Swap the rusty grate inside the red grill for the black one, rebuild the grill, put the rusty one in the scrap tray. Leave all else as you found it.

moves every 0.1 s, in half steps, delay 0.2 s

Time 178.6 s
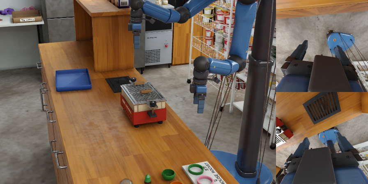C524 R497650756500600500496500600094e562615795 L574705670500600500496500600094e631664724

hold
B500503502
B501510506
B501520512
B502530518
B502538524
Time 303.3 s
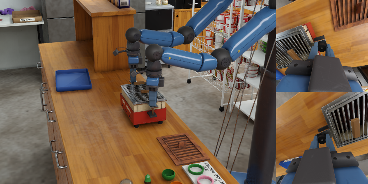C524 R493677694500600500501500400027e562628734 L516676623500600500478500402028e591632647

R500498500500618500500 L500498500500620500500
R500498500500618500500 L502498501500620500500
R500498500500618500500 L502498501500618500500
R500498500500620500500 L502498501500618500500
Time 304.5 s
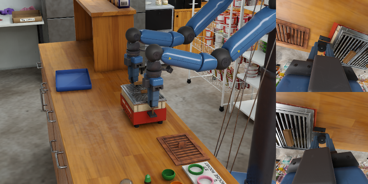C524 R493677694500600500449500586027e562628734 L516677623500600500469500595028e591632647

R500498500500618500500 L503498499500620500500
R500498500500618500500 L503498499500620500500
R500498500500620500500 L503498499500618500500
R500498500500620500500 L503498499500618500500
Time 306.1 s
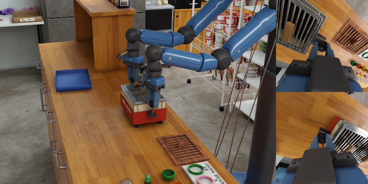C524 R493677694500600500579500438027e562628734 L516677624500600500563500422028e591632647

R502498501500494500509 L501498498500494500508
R500498500500484500500 L501498498500484500500
R500498500500468500500 L501498498500468500500
R502500501500432500500 L501498498500432500500
R502500501500398500500 L502500501500398500500
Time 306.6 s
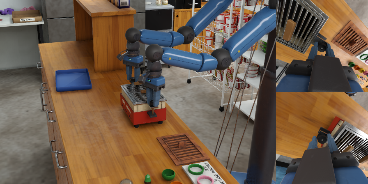C524 R493677694500600500584500446037e562628734 L516677623500600500570500428036e591632647

R502500501500386500500 L501500503500384500500
R500500500500382500500 L501500503500382500500
R500500500500382500500 L502500501500382500500
R500498500500382500500 L500500500500382500500
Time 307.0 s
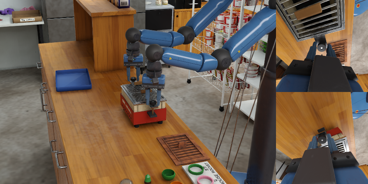C524 R493677694500600500599500517036e562628734 L516677623499600500600501495036e591633647

R503498499500382500500 L500500500500382500500
R503500499500380500500 L500498500500382500500
R500500500500380500500 L502498501502382501500
R500500500500382500500 L502498501502382501500
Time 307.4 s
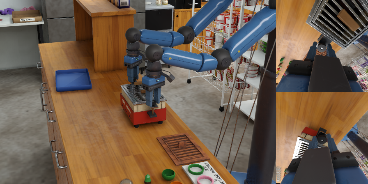C524 R493677694500600500548500588036e562628734 L516677624500600500566501575036e591633647

R500498500500382500500 L503500499500380500500
R502498501500382500500 L500500500500380500500
R502498501500382500500 L500500500500382500500
R500500500500382500500 L500498500502382501500
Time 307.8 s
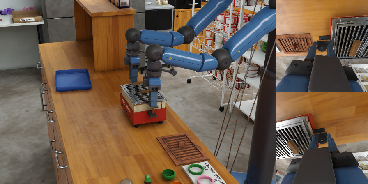C524 R493677694500600500461500592036e562628734 L516677623500600500483500598036e591633647

R500500500500380500500 L500498500502382501500
R500500500500382500500 L500500500500382500500
R502500501500382500500 L502500501500382500500
R502498501500382500500 L502498501500382500500
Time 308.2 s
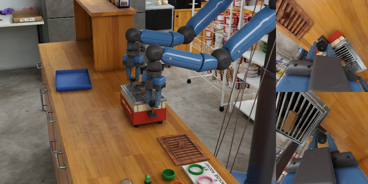C524 R493677694500600500404500527036e562628734 L516677623500600500412500548036e591633647

R500498500500380500500 L500498500500380500500
R500498500500382500500 L500500500500380500500
R500500500500382500500 L500500500502382501500
R500500500499382502500 L500498500501382503500
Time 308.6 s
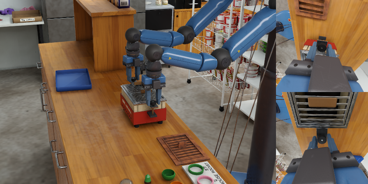C524 R493677694501600500419501442036e562628734 L516677624500600500408500461036e591632647

R500498500499382502500 L502498501500382500500
R502498501500390500500 L502500501500390500500
R502500501500430500500 L500500500500432500500
R500500500500476500500 L500500500500476500500
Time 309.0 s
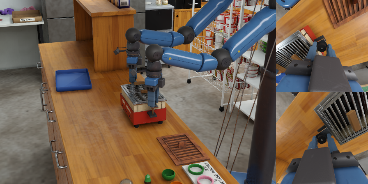C524 R493677694500600500493500400036e562628734 L516677624500600500472500404036e591632647

hold
hold
R502500501500502500464 L502498501500504500464
R502498501500506500500 L502498501500506500500
